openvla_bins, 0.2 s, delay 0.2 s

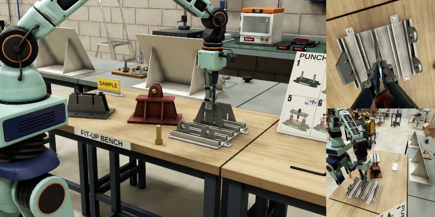R 159 -16 1300, -1 96 28, -56 23 -80, 5. Base. Camera 470, 1 -96 -29

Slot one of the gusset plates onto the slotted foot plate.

107 102 130 129 105 120 0 128 128 128
